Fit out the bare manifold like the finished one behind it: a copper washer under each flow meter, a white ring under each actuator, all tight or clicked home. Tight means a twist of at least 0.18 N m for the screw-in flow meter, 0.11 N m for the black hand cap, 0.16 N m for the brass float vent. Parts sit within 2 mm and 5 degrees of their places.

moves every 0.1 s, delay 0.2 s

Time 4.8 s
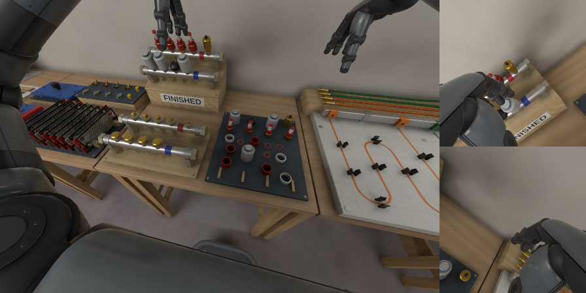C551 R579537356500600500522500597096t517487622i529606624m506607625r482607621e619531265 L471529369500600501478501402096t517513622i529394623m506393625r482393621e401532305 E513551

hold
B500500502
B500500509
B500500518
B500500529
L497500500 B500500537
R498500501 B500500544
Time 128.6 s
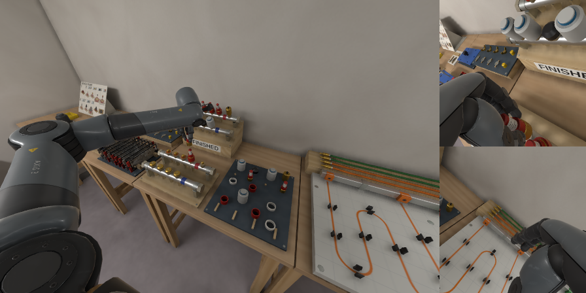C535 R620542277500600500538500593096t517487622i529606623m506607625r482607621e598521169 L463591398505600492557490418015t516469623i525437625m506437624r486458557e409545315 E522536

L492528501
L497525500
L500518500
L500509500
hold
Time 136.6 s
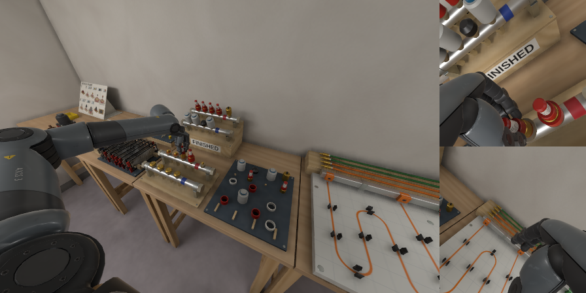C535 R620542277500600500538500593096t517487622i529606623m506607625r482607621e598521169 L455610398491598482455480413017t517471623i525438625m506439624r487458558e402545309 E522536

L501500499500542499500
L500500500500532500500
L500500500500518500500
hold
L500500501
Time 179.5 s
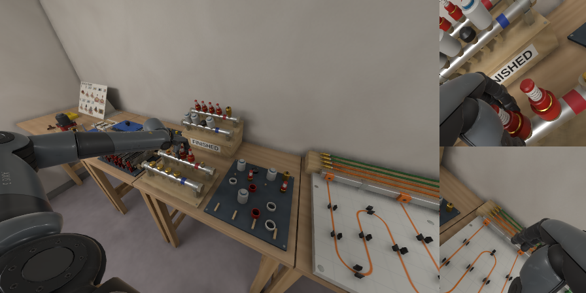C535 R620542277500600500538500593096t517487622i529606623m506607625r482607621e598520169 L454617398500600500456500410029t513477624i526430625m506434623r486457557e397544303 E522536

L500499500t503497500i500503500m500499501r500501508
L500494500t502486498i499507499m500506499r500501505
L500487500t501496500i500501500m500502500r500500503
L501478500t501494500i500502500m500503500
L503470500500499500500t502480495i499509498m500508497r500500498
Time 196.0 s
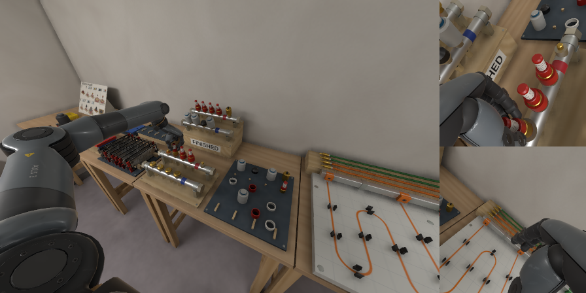C535 R620542277500600500538500593096t517487622i529606623m506607625r482607621e598520169 L444610404483598492413481455016t517471623i525438625m506439624r486458556e407548314 E522536

hold
hold
L500500501500498501500t501483495i499509497m500505498
L500500501500495501500t501493498i500504499m500502499
L500500502500484501500t500501500i500499500m500499500
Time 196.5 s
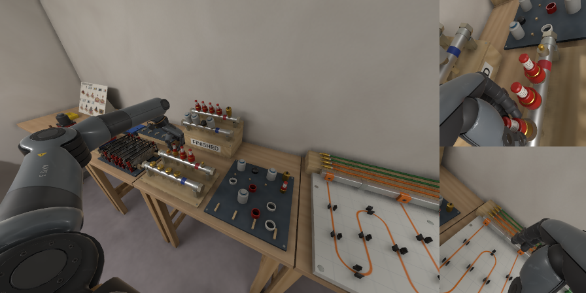C535 R620542277500600500538500593096t517487622i529606623m506607625r482607621e598520169 L444610404482598494407481470016t517471624i525438625m506439624r486458556e411550317 E522536

L500500502499471501500t500501500
L499500501500460500500t500501500i500498500m500497500
L499500500500453500500t501501500i500498500m500497500e485485484
L499500499500451500500t501503500i500496500m500495500
L498499500500451500500
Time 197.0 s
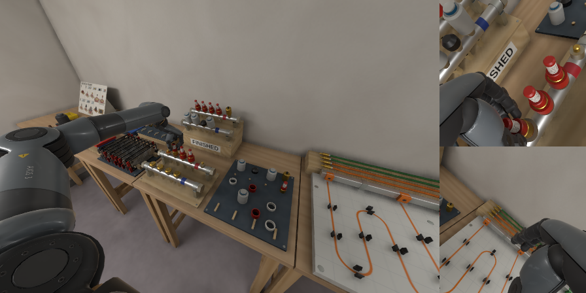C535 R620542277500600500538500593096t517487622i529606623m506607625r482607621e598520169 L444610404486598486432480429021t516474624i525436625m506437624r486458556e406547312 E522536

L498500500500450500500t500501500i500496500r500501502
L498500501500448501500t500499500m500498501r500501505
L497501501500445501500i500499500r500502507
L498500500501444500500r500502506
L499500499501443500500r500501505e516504515
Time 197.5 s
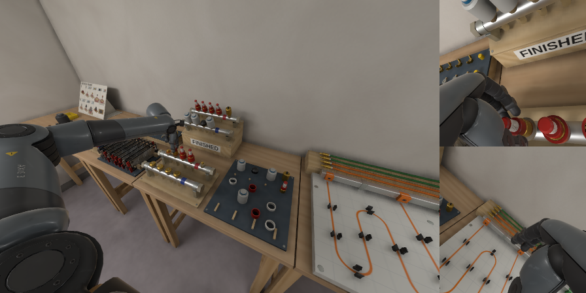C535 R620542277500600500538500593096t517487622i529606623m506607625r482607621e598520169 L443610404504598480520480404028t517476624i526431625m506432624r487459560e403544309 E522536

L499500498500443501500
L500500498499443501500
L501500498499443500500r500500501
L501500498500443500500e530507519
L501500497499443500500
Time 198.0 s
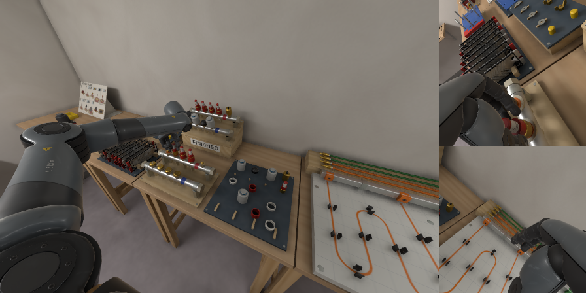C535 R620542277500600500538500593096t517487622i529606623m506607625r482607621e598520169 L443610404519598495594480473027t517475624i526431625m506432625r487460566e412547318 E522536

L501500497499448500500
L502501497499461501500
L502500498499475501500
L500500499500488500500
hold
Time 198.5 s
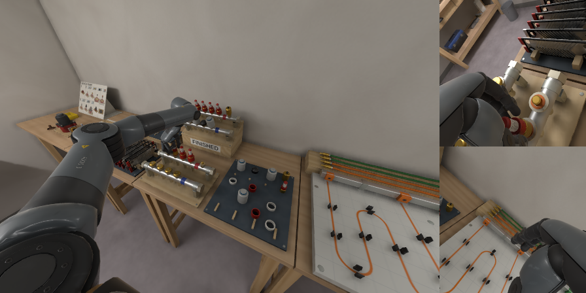C535 R620542277500600500538500593096t517487622i529606623m506607625r482607621e598520169 L443610403515598512580481557027t517475624i526431625m506432625r487460566e427551326 E522536

hold
hold
Lt500495500i499506500m500505500
Lt500494500i499507500
Li499507500m500506500
L500500500500503500500t500500499i500503500m500506500
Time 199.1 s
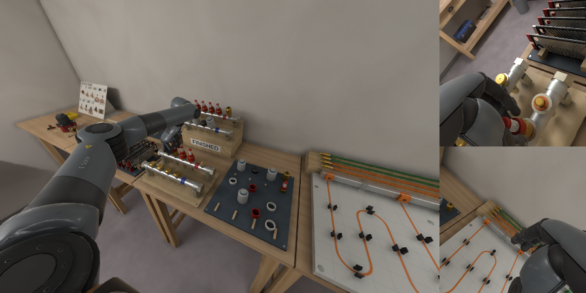C535 R620542277500600500538500593096t517487622i529606623m506607625r482607621e598520169 L443610403515598513576480562025t517474624i525432625m506433625r487460566e429552327 E522536

L500500501500515499500i500502499m500506500
L499500501500529499500t500494499i500506499m500502499
L499500503500543500500t501487497i499509497m500505497r500499498e476490488
L499500504500552500500t501481495i499511497m500507496r500500497
L500500503500556499500t502484496i499510497m500507497
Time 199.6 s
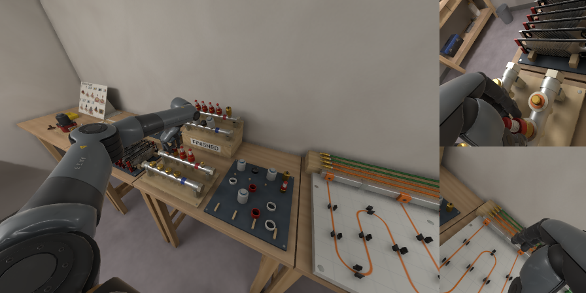C535 R620542277500600500538500593096t517487622i529606623m506607625r482607621e598520169 L443610403518598509588480543019t517473624i525437625m506439626r487460566e425551326 E522536

L500500503500557499500t503483495i499510497m500508496r500500497
L501500503500557499500t503481495i499511497m500509496r500500497e474490481
L501500502500557499500t503480494i499511496r500500497
L502500502500557499500r500500497
L502500502500556499500
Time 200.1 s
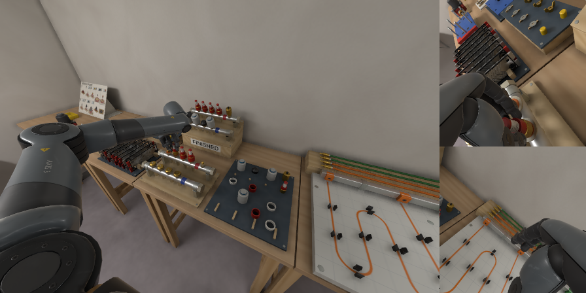C535 R620542277500600500538500593096t517487622i529606623m506607625r482607621e598520169 L443610404516598488581480445017t516472624i525438625m506439625r487460562e410546316 E522536

L503500500500556499500r500499497
L503500500500554499500
L503500499500552499500e500497500
L503500498500551500500r500499499
L503500499500550500500
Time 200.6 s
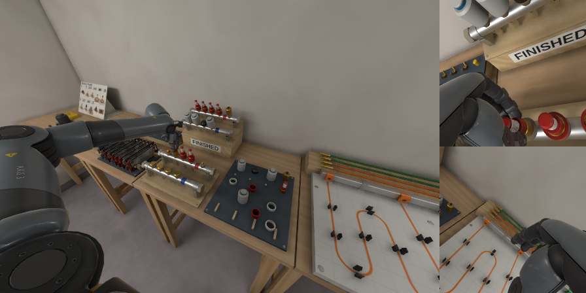C535 R620542277500600500538500593096t517487622i529606623m506607625r482607621e598520169 L443610404498598480491480402017t517471624i525438625m506439625r487459558e403544309 E522536

L502500499499550500500
L502500499500546500500
L501500499500537500500
L501500500499526500500
L500500500499512500500
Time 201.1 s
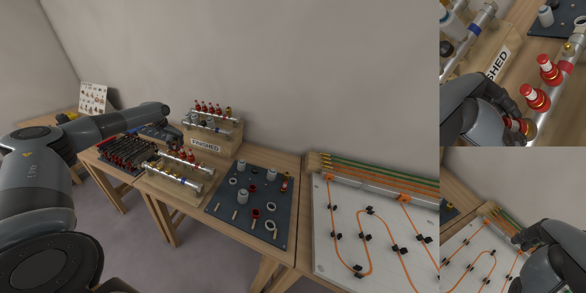C535 R620542277500600500538500593096t517487622i529606623m506607625r482607621e598520169 L444611404483598490416480449017t517471624i525438625m506439625r487458557e407548314 E522536

L500500500
hold
hold
L500500501500499501500t500488497i499507498m500505498
L500500501500496501500t500498500i500501500m500501500
L500500501500484501500t500501500i500499500m500499500
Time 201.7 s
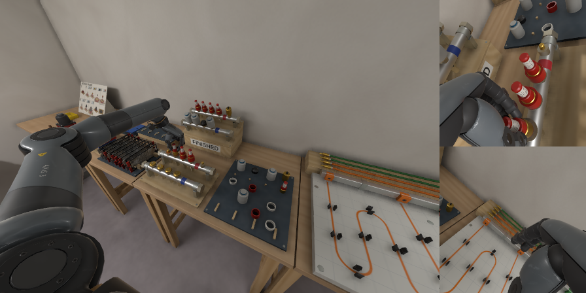C535 R620542277500600500538500593096t517487622i529606623m506607625r482607621e598520169 L444611404482598494407481470017t517471624i525438625m506439625r487458557e411550317 E522536

L499500501500471501500t500501500i500498500m500498500
L499500500500461500500t501501500i500498500m500497500e485485486
L499500499500454500500t501502500i500498500m500496500
L499499499500451500500t500504499i500495499m500494500r500501503
L498500500500450500500t500502499r500501505
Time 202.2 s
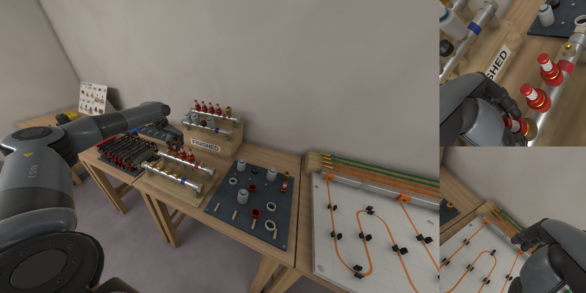C535 R620542277500600500538500593096t517487622i529606623m506607625r482607621e598520169 L444611404484598487426479436021t517474624i525435625m506438625r487458557e406546312 E522536

L497501501500448500500t499500500i500497500r500502506
L498501501500446500500r500501506
L498500501501445500500r500500505
L498500500501443501500t500499500i500501500
L499499499500443501500
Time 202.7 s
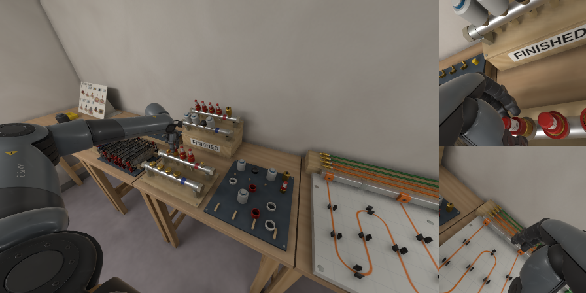C535 R620542277500600500538500593096t517487622i529606623m506607625r482607621e598520169 L443611404502598479511479403029t517476624i526431625m506432625r487460563e403543309 E522536

L500499499500443500500e522505519
L500500498500442500500
L500500498499442500500
L500501497499443500500e531507520
L501500497499443500500
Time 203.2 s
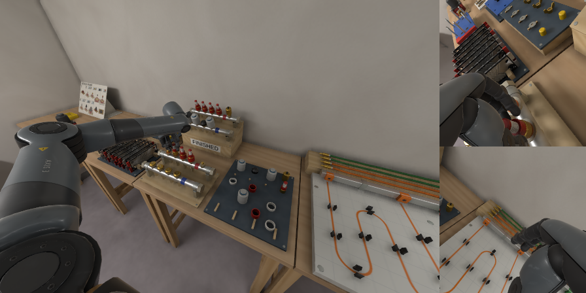C535 R620543277500600500538500593096t517487622i529606623m506607625r482607621e598520169 L443610404519598493591480464028t517475624i525431625m506432625r487459566e412547318 E522536

L502499497499449501500
L502500498499461501500
L501501499500476500500
L501500499500489500500
L500500499
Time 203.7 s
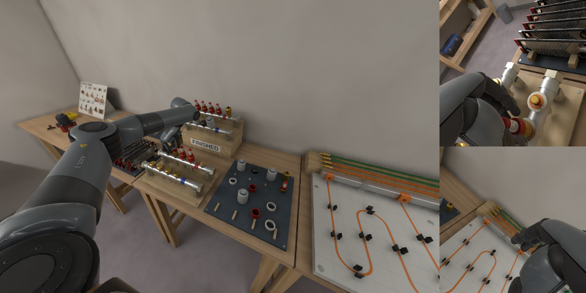C535 R620542277500600500538500593096t517487622i529606623m506607625r482607621e598520169 L443610403516598511582480554027t517475624i525431625m506432625r487459566e428551326 E522536

hold
L500500500
Lt500495500i499506500m500505500
hold
L500500500500501500500t500495500i499506500m500505500
Lt500500499i500502500m500505500
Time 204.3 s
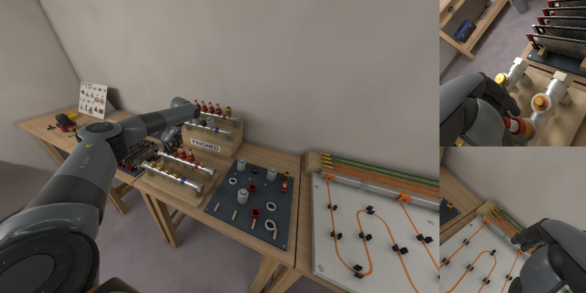C535 R620542277500600500538500593096t517487622i529606623m506607625r482607621e598520169 L443610403515598513576480562025t517474624i525433625m506433625r487459566e429551327 E522536

Lm500505500
Lt501493499i500505499m500502499
L500500500500506499500t501486497i499508497m500505497r500500497
L500500501500520499500t501485497m500506497
L499500502500535500500i499508498r500500497
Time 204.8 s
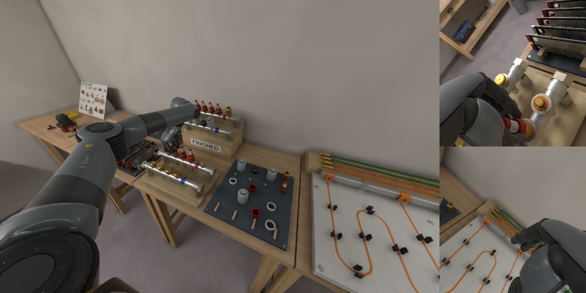C535 R620542277500600500538500593096t517487622i529606623m506607625r482607621e598520169 L443610403515598512577480561019t517473623i525437625m506438625r487459566e429551327 E522536

L499500502500547500500i499508498m500507497r500500497e475491488
L499500502500554499500
L499500503500556499500t502486496r500500497
L500500503500556500500t502484495i499509497m500508496r500500497
L501500502500557500500t502482495i499510497m500509496e474489479
